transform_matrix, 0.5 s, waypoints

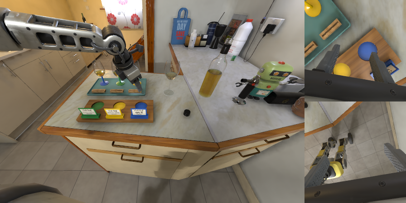R 311 -346 402, 0 0 -100, 0 -100 0, 110. L 496 173 136, 34 -10 -94, -65 -75 -15, 60. Base. Head 12 44. Camera 121 17 407, 71 15 -69, 20 -98 0
right matrix: 1.000 0.000 0.000 0.311 0.000 -1.000 0.001 -0.346 0.000 -0.001 -1.000 0.402; gripper: 0.110
left matrix: 0.683 -0.648 0.337 0.496 -0.658 -0.746 -0.100 0.173 0.316 -0.154 -0.936 0.136; gripper: 0.060
base: 0.000 0.000 0.000
head: 0.202 0.763

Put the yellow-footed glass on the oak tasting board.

left matrix: 0.786 -0.357 0.505 0.544 -0.382 -0.922 -0.057 0.193 0.486 -0.148 -0.861 0.146; gripper: 0.074
